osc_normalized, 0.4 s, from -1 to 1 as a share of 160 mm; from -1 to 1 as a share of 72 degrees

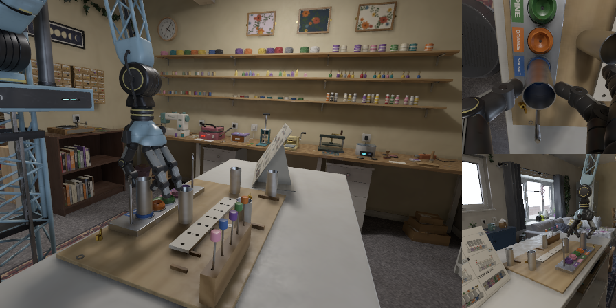R 539 108 134, 1 0 -100, 100 8 1, 44, tips 0 -35 176, 30 95 176, 0 32 178, -30 96 176. Base. Camera 1042 -391 369, -42 88 -21, 90 44 5

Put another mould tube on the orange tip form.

[-0.004, -0.003, 0.011, 0.000, 0.000, 0.000, 0.27, 0.000, -0.011, 0.000, 0.000, 0.140, -0.084, 0.000, 0.011, -0.002, 0.000, 0.142, -0.094, 0.000, 0.000, 0.000]
